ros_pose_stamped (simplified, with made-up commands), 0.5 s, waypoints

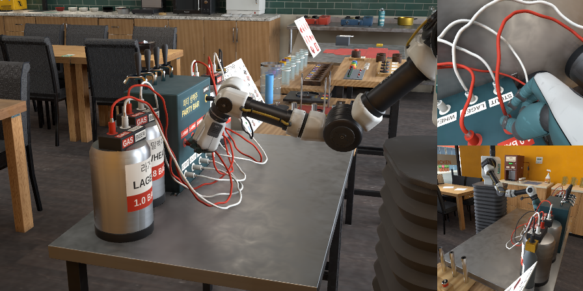R 618 -468 146, 57 -70 -43, 9 58 -81, 0, tips 15 37 124, 16 55 126, 7 44 69, -9 40 62, -21 39 55. Base. Camera 387 1082 630, 10 -95 -30, -99 -11 0
pose: {position: {x: 0.6182, y: -0.4680, z: 0.1459}, orientation: {x: -0.100, y: 0.840, z: -0.449, w: 0.287}}
gripper: {position: 0.0000}
thumb: {thumb_x: 0.0153, thumb_y: 0.0375, thumb_z: 0.1243}
index: {index_x: 0.0161, index_y: 0.0550, index_z: 0.1256}
middle: {middle_x: 0.0065, middle_y: 0.0437, middle_z: 0.0689}
ring: {ring_x: -0.0093, ring_y: 0.0400, ring_z: 0.0615}
little: {little_x: -0.0205, little_y: 0.0394, little_z: 0.0553}
base: {forward: 0.0000, left: 0.0000, turn_left: 0.000}

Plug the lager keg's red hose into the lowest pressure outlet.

pose: {position: {x: 0.6290, y: -0.4713, z: 0.1503}, orientation: {x: -0.100, y: 0.840, z: -0.449, w: 0.288}}
gripper: {position: 0.0002}
thumb: {thumb_x: 0.0171, thumb_y: 0.0558, thumb_z: 0.1173}
index: {index_x: 0.0192, index_y: 0.0373, index_z: 0.1182}
middle: {middle_x: 0.0066, middle_y: 0.0438, middle_z: 0.0646}
ring: {ring_x: -0.0097, ring_y: 0.0403, ring_z: 0.0573}
little: {little_x: -0.0211, little_y: 0.0406, little_z: 0.0519}
base: {forward: -0.0002, left: 0.0000, turn_left: 0.000}
